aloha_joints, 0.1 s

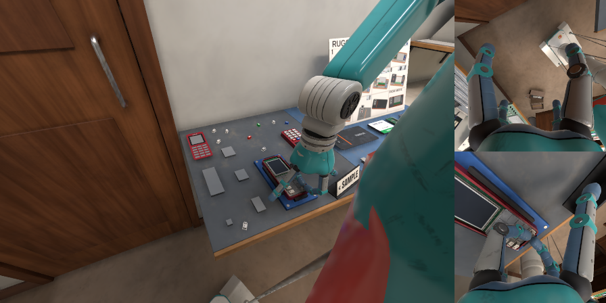R joints 44 78 -103 130 47 -53 -80, 168 -355 829, -15 1 -99, -90 40 14, 2, tips 0 -7 111, 91 0 113, 0 8 111, -91 0 113. L joints 85 54 -58 99 -81 104 -25, 452 200 1199, 0 0 -100, 0 -100 0, 126, tips 0 73 123, 73 0 123, 0 -73 123, -73 0 123. Torso joints 564. Base. Head -45 43. Camera 135 -59 1164, 52 -52 -68, -71 -71 0
[1.481, 0.942, -1.013, 1.735, -1.417, 1.810, -0.443, 1.00, 0.000, 0.073, 0.123, 0.073, 0.000, 0.123, 0.000, -0.073, 0.123, -0.073, 0.000, 0.123, 0.771, 1.355, -1.805, 2.274, 0.826, -0.921, -1.391, 0.02, 0.000, -0.007, 0.111, 0.091, 0.000, 0.113, 0.000, 0.008, 0.111, -0.091, 0.000, 0.113, 0.564, 0.000, 0.000, 0.000, -0.784, 0.751]

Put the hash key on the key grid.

[1.481, 0.942, -1.013, 1.734, -1.417, 1.810, -0.443, 1.00, 0.000, 0.073, 0.123, 0.073, 0.000, 0.123, 0.000, -0.073, 0.123, -0.073, 0.000, 0.123, 0.770, 1.348, -1.804, 2.271, 0.825, -0.922, -1.387, 0.00, 0.000, -0.007, 0.110, 0.095, 0.000, 0.109, 0.000, 0.007, 0.110, -0.094, 0.000, 0.109, 0.564, 0.000, 0.000, 0.000, -0.784, 0.751]
